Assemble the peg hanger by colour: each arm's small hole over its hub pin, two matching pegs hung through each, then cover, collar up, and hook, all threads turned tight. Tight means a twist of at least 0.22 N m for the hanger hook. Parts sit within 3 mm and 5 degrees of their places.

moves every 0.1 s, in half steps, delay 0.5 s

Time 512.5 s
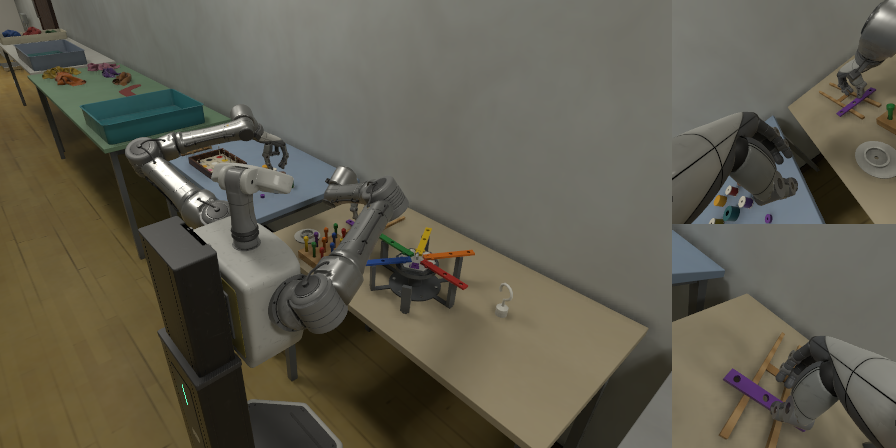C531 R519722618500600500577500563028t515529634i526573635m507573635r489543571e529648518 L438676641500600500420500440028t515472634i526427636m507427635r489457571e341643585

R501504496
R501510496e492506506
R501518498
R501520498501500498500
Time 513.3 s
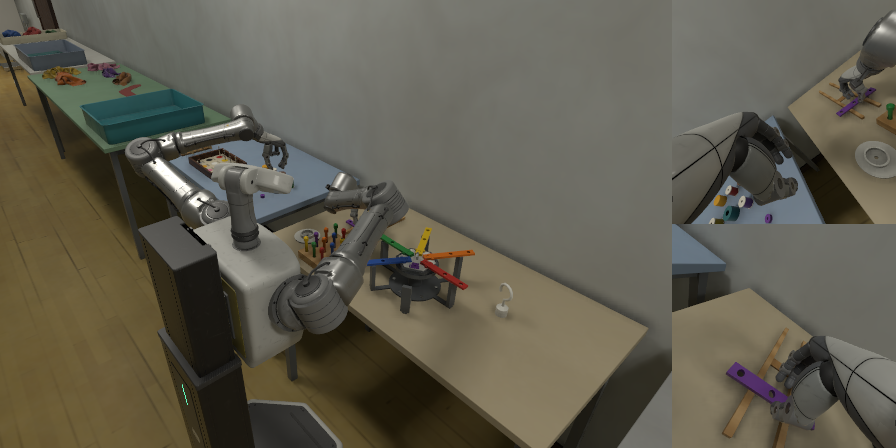C531 R519727618500600500577500563028t515529634i526573635m507573635r489543571e528651519 L438676641500600500420500440028t515472634i526427636m507427635r489457571e341643585

hold
hold
Rm500498500
Rt500503501i500497501m500495500
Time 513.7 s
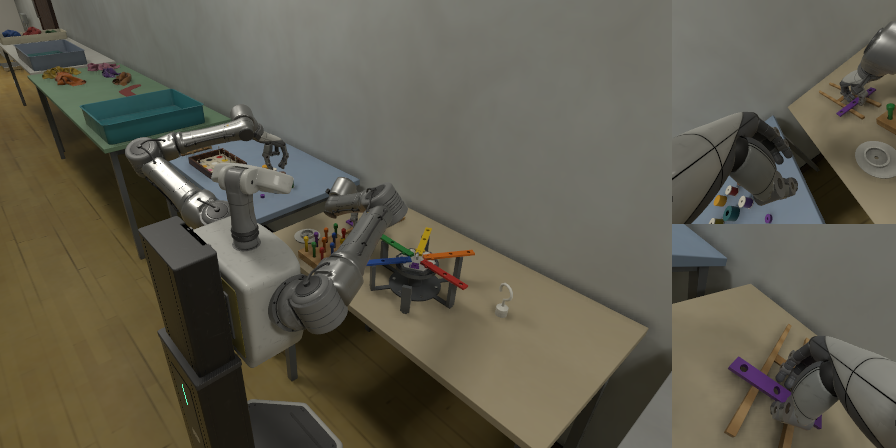C531 R520731618500600500577500563028t515529634i526573635m507573635r489543571e528653519 L438676641500600500420500440028t515472634i526427636m507427635r489457571e341643585

Rm500495500
Rt501504500i500496500m500496500
Rt500504499m500498499
Rt501513496i499493498m500494497r500500498
Rt502521493i498490497m499489496r500500497
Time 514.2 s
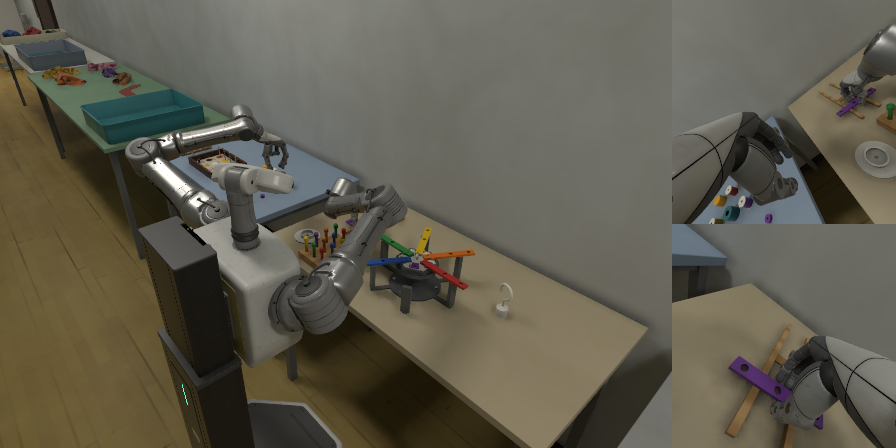C531 R520732618501600500577500563027t515529634i526573635m507572635r489543571e528653520 L438676641500600500420500440028t515472634i526427636m507427635r489457571e341643585

Rt502523492i498489496m499488495r500500497
R499496496t502522492i498489496r500500497
R499488496t501521493i499489497r500500497
R499474498t501520493i499490497m500490496r500500497
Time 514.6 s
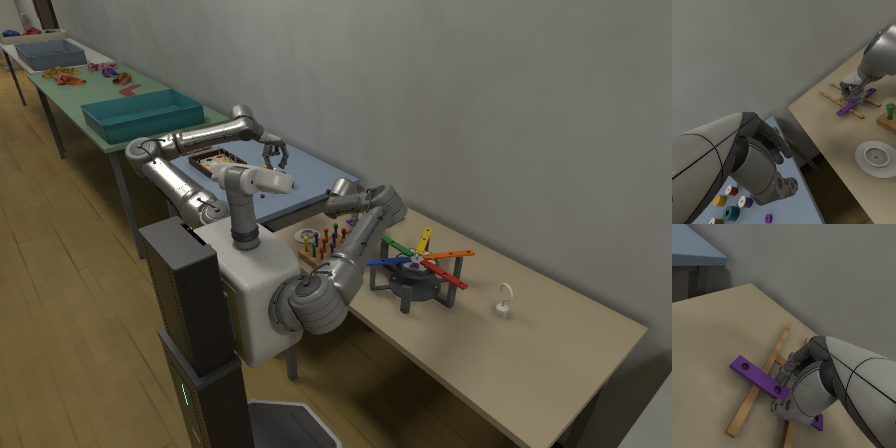C531 R520732618501600500577500563020t516533634i526569635m507568635r489543571e528653520 L438676641500600500420500440028t515472634i526427636m507427635r489457571e341643585

R499452498t501520493r500501497
R499432496t501519494i499491497r500501497e495462495
R502414492500498500500t501517495i499492498m499491497r500501497e499450487
R504400486500494500500t500516495e508446479
